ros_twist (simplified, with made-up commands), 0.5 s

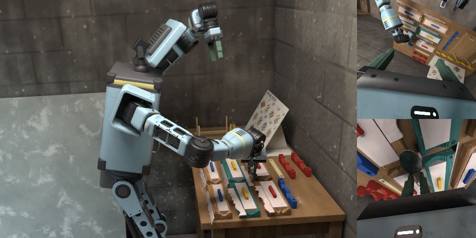R 522 -200 77, 4 39 -92, -99 12 1, 15. L 383 -81 589, 14 -25 -96, -13 96 -26, 110. Base. Camera 159 -1778 877, 2 95 -32, 100 -4 -5

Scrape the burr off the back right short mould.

right_twist: {linear: {x: 0.051, y: -0.188, z: 0.038}, angular: {x: 0.14, y: -0.12, z: 0.13}}
right_gripper: {position: 0.000}
left_twist: {linear: {x: 0.000, y: 0.000, z: 0.000}, angular: {x: 0.00, y: 0.00, z: 0.00}}
left_gripper: {position: 0.110}
cmd_vel: {linear: {x: 0.000, y: 0.000}, angular: {z: 0.000}}
